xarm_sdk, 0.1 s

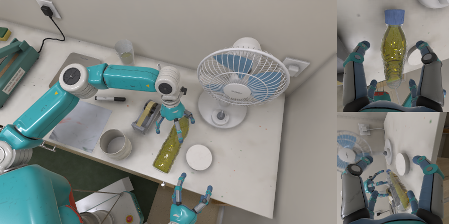R 539 -72 961, 76 57 -31, -60 42 -68, 108, tips 0 -61 123, 61 0 123, 0 61 123, -61 0 123. L 587 148 954, -4 -35 -93, 98 -18 2, 122, tips 0 68 123, 68 0 123, 0 -67 123, -68 0 124. Camera 453 -73 1660, 18 37 -91, 89 -45 -1
right.set_servo_cartesian([539.1, -72.1, 960.5, -114.8, 41.6, -69.8])
right.set_gripper_position(730)
right.move_thumb(0.0, -61.0, 123.1)
right.move_index(60.9, 0.0, 122.7)
right.move_middle(0.0, 60.8, 123.1)
right.move_ring(-61.1, 0.0, 123.0)
left.set_servo_cartesian([586.9, 147.7, 954.1, 178.6, 20.7, 79.2])
left.set_gripper_position(821)
left.move_thumb(0.0, 68.2, 123.4)
left.move_index(67.9, 0.0, 123.4)
left.move_middle(0.0, -67.0, 123.3)
left.move_ring(-67.8, 0.0, 123.7)

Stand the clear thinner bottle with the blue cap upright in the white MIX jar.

right.set_servo_cartesian([539.2, -72.2, 960.5, -114.7, 41.5, -69.8])
right.set_gripper_position(729)
right.move_index(61.2, 0.0, 122.8)
right.move_middle(0.0, 60.8, 122.9)
right.move_ring(-60.7, 0.0, 123.1)
left.set_servo_cartesian([588.5, 137.7, 930.2, 177.9, 20.9, 78.1])
left.set_gripper_position(786)
left.move_thumb(0.0, 64.2, 124.4)
left.move_index(61.5, 0.0, 124.9)
left.move_middle(0.0, -60.4, 124.7)
left.move_ring(-62.1, 0.0, 125.0)
